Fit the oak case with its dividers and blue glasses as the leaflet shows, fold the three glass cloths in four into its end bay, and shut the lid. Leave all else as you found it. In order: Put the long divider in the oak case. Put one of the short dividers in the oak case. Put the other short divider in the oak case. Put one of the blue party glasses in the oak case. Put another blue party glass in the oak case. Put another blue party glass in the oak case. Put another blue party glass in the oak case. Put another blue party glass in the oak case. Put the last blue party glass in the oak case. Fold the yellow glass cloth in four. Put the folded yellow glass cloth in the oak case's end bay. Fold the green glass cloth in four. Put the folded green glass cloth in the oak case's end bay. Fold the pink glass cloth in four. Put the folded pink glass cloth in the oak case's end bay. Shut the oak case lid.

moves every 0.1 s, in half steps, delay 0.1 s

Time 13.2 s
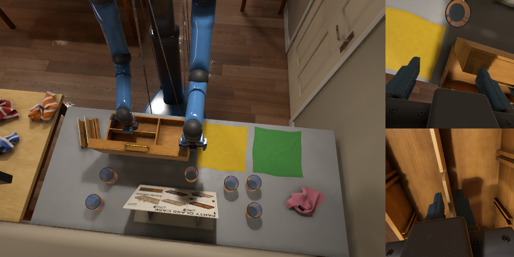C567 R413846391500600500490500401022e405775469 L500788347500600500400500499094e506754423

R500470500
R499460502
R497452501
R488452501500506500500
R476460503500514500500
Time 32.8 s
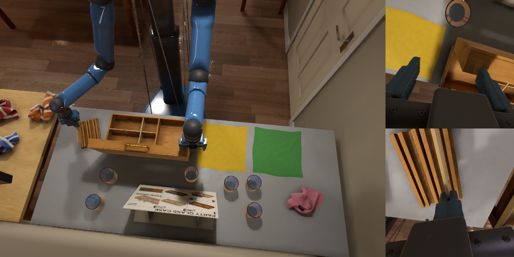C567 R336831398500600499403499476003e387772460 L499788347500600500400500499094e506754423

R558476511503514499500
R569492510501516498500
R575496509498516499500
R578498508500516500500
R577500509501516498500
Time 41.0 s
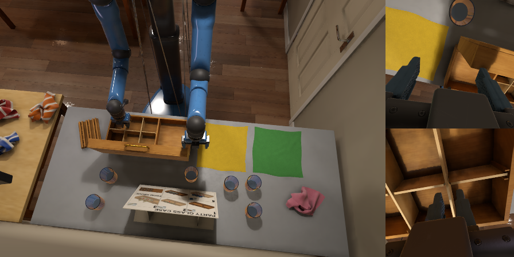C567 R402840398500600500401500510022e404776478 L502788349499600498400500501094e508757426

R502492501 L505498503496500500500
R502484501 L512498507494500499500
R501472503 L524500511489502499500
R499462502500498500505 L535502514484504500500
R495456502496494498500 L548502521479504500500
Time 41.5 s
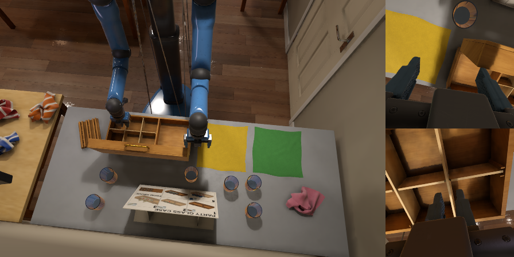C567 R402835398500600499400500510022e404776478 L507788351500599489400500502094e510761432

R490456501494490499514 L556504528475506500500
R485462503489482499500 L557506542477508501500
R480468503486476497510 L555508554478512502500
R478472504484474496500 L551510562483514502500
R476474503484474496509 L550512568485514503500
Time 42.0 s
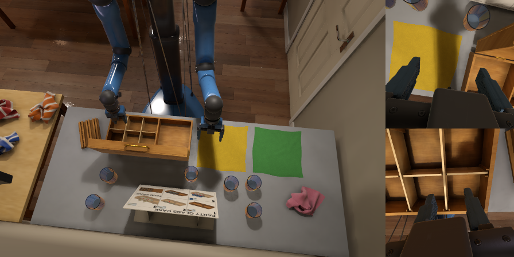C567 R398824399504599489400503492046e404776484 L522790363496595469401499512094e515771452

R477474501484474496500 L550514568486514504500
R478472502486474497510 L548514567487516502500
R480472503486476497500 L548514567486516501500
R478474502484476496509 L548514567485514503500
R478474504484474496500 L548512567486514504500
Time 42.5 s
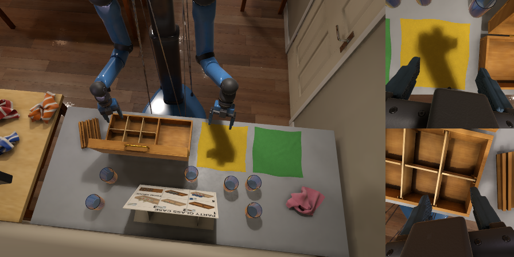C567 R392817399512596476406503467075e406775489 L536794382487589457403498526094e515775474

R479472505484474496508 L548512567487514502500
R480472503487476495500 L546512566487514502500
R480476503487478495505 L542512561487514502500
R484480500488480498500 L534510550490512501500
R487484502492484498500 L529508538493508501500
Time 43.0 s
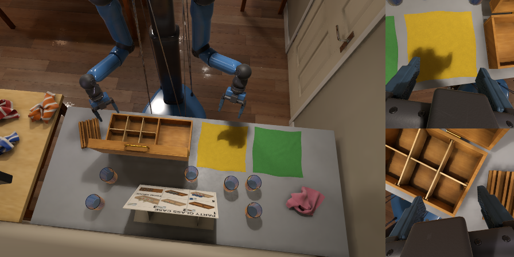C567 R386810400522592467416501447088e408775489 L548797399478583449408500539094e509776484

R493488501494490499500 L520506527496506500500
R496494500 L512504516
R497498501500498500500
R500498500500498500503 L502500501500500500500
R500500500500500500500
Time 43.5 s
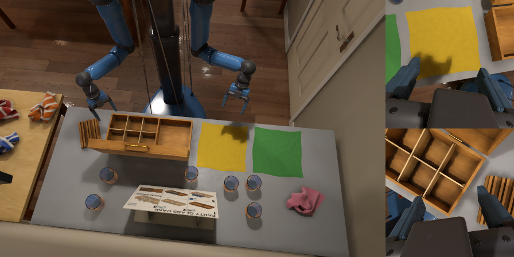C567 R385808400524591466419500442088e408775488 L551798403477582447409501541094e508776484

hold
hold
hold
hold
B502497500
B506488500
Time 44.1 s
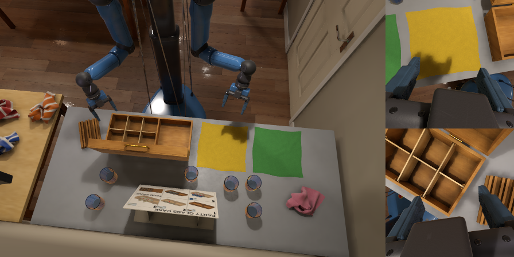C567 R385808400524591466418500442091e408775488 L551798403477582447409501541094e508776484

R498500499 B513476500
B520465500
B525457500
B527450500
B529447499
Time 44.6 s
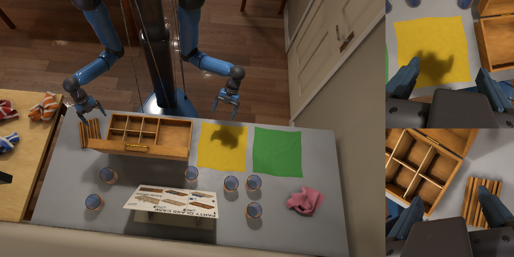C567 R368808391524591466418500442091e394775481 L535798393476582447409501541094e494776476

B528449500
B526454500
B521461500
B516471500
B510483500
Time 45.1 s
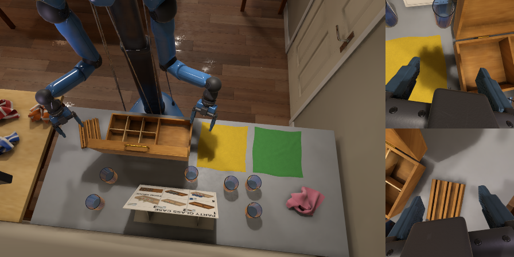C567 R341809376524591466418500442091e365775464 L507798378477582448409501541094e465776460

L506500506
hold
hold
hold
hold
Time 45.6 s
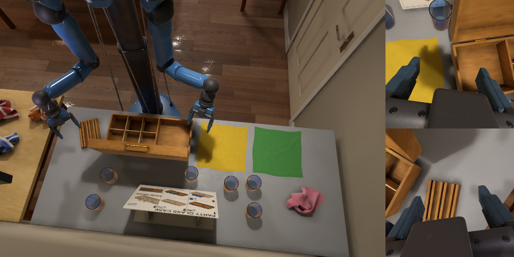C567 R341808376524591466418499442091e363775463 L507798378476582447409500541094e464776459

hold
hold
hold
hold
hold
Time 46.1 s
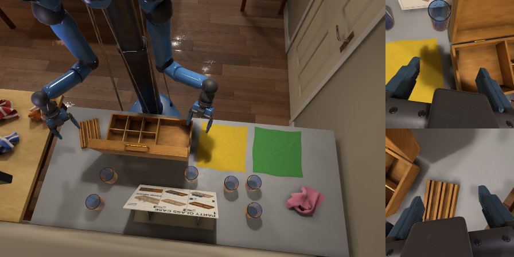C567 R340809375524591466418500442091e363775463 L506798377477582447409501542094e463776459

R502500501 L502502501
R498514499e500514500 L498512499e500514500
R498532499e500530500 L498528499e500530500
R498542499e500540500 L498542499e500540500
R500544500e500540500 L500546500e499540502
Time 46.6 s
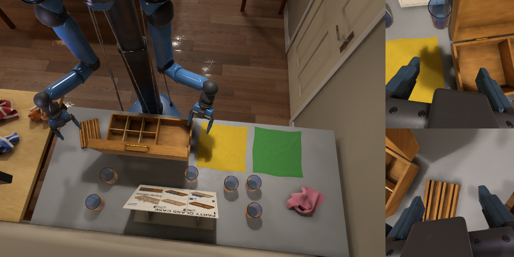C567 R340815375524591466418500442091e363781463 L506804377477582447409501541094e463781459

R502540501e500540500 L502542501e499540502
R502528501e498538499 L502530501e501538498
R500512500e499522497 Le501522498
hold
hold
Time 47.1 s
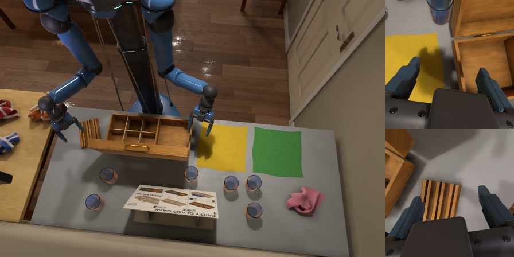C567 R340821375524591466418500442091e363788463 L506810377477582447409501541094e464788459

R499502502
hold
hold
R502500496500498500500
R504500493500496500500
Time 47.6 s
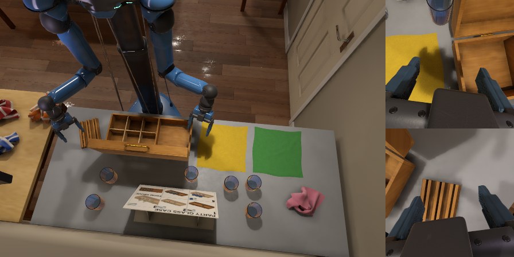C567 R340821375524591466419500442091e363788463 L506810377477582447409501542094e464788459

R506500485498494499500
R508502477497490496500
R512502470497486496500
R515502463497482496500
R517504455496478495500
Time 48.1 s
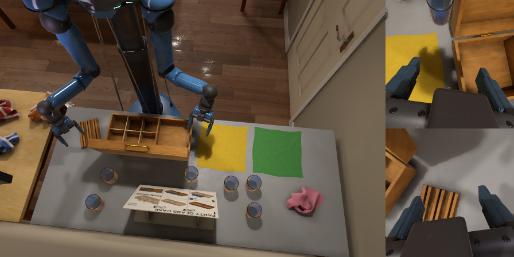C567 R343822368530590467426500433091e360788457 L506810377477582447409501542094e464788459

R520504447496474495500
R522502442495472493500
R525502436495470493503
R525504436495470493500
R527504437495470493500
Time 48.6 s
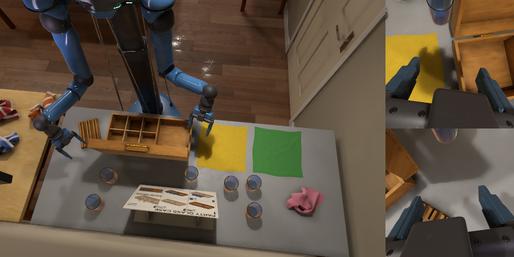C567 R349823352544586473446501416091e353787440 L506810377477582447409501541094e464788459

R534504441494470494500
R541506445496470495500
R550508450497470496500
R555508452499472497500
R557508453499472497500
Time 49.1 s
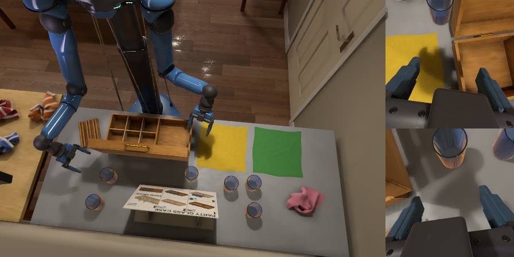C567 R361825337554583485473501404094e350781422 L506810377477582447409501541094e464788459

R556510455497474496500
R557514462499478497500
R556522471498482499500
R552528483498490499500 L499500502
R549534493
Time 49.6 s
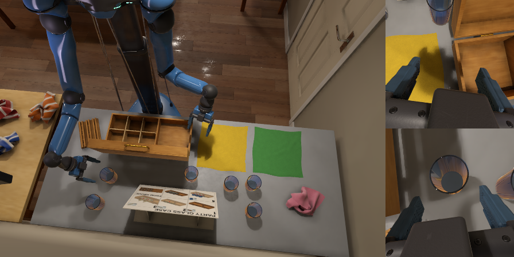C567 R377830327557582495492500400094e353775409 L506810377477582447409501541094e463788459

R542532498
R536528501
R530522500
R522518501
R514510499
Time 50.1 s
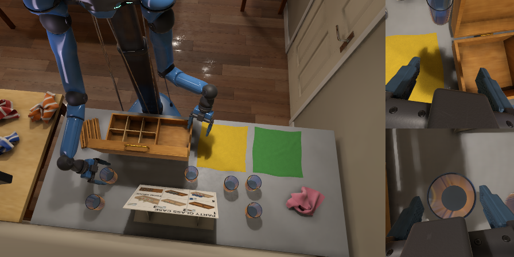C567 R386838327557582495492500400094e357775408 L506810377477582447409501541094e463788459

R507506499
R503502499
hold
hold
R500500500500500500493
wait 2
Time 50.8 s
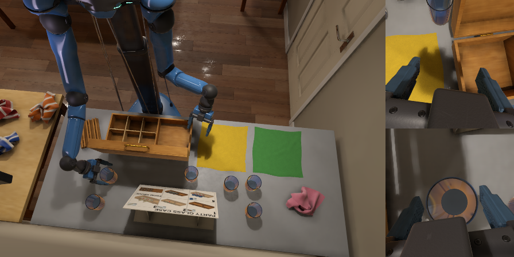C567 R387839326557582495492500400093e357775408 L506810377477582447409501541094e463788459

R500498500500500500493
hold
R500500500500500500493
hold
R499500502500500500493
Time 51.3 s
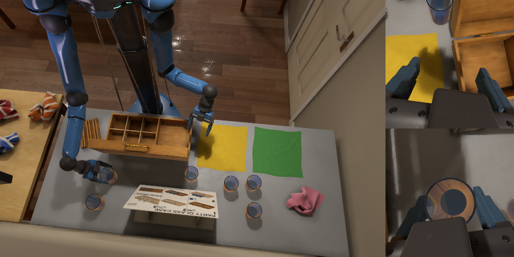C567 R388839326557582495491500400075e357774407 L506810377477582447409501542094e463788459

hold
hold
R500500500500500500504
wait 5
R499498502
R497494501
R496486500
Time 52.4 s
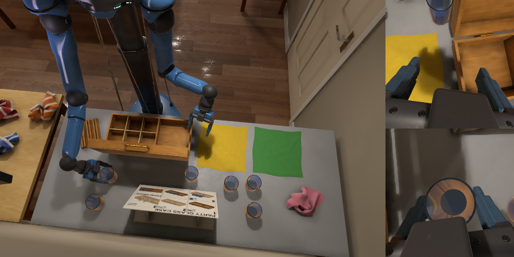C567 R387839327557582495491500400075e357775408 L506810377477582447409501542094e463788459

R496480500
R489478503
R481476506500502500500
R470480509500504500500
R460484510500506500500
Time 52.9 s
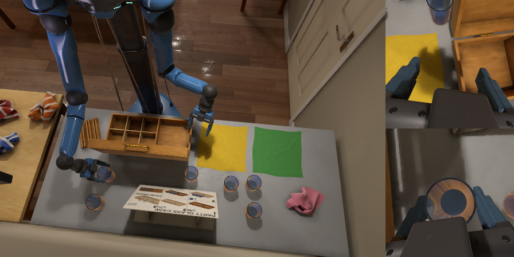C567 R384833327557582494490500400075e355776410 L506810377477582447409501542094e463788459

R452484513500508500500
R444484515500508500500
R439484517500510500500
R436484518500510500500
R433484519500510500500
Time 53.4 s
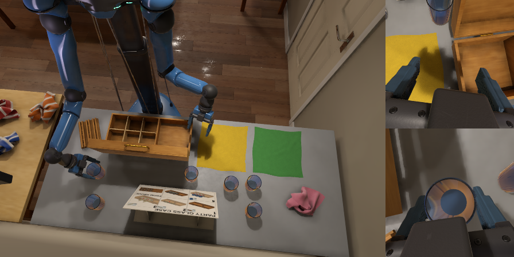C567 R369829331556582490482500402075e351779417 L506810377477582447409501542094e463788459

R435482520500512500500
R449480527500514500500
R464480537500518500500
R479480548500522500500
R489478553500524500500
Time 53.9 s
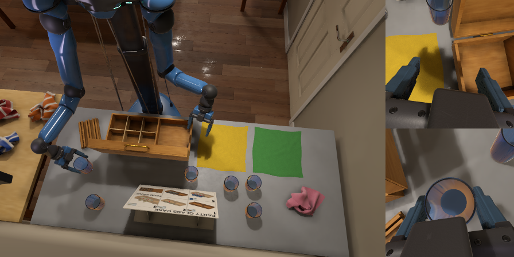C567 R355825339554582481468500405075e349783428 L506810377477582447409501542094e463788459

R493478555500526500500
R495478556501526498500
R496480554501524498500
R496480554500524500500
R497480555500524500500
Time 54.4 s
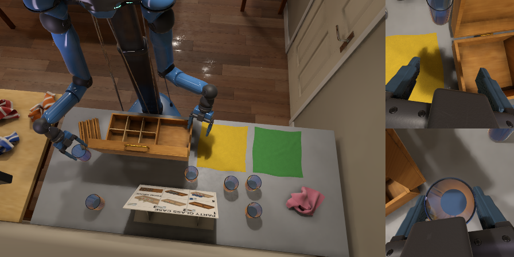C567 R353819354548582469446500416075e355788447 L506810377477582447409501542094e463788459

R505482555500524500500
R522490555500522500500
R536494556501518498500
R543496555501518498500
R544498553500518500500
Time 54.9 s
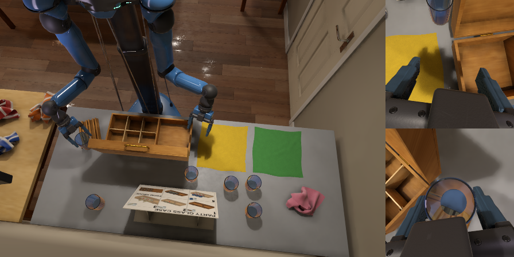C567 R358816369540582460429500429075e363787468 L506810377477582447409501541094e463788459

R544498553500518500500
R545496551498516499500
R550498538498512499500
R557500521500510500500
R561502505
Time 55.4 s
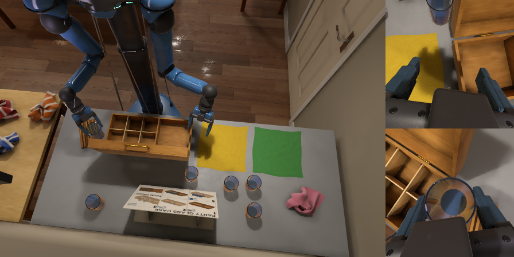C567 R372816382534582454420499441075e362782487 L506810378477582447409501542094e463788459

R560500494501502498500
R554502493501502498500
R548502494
R538504498498502499500
R526506498
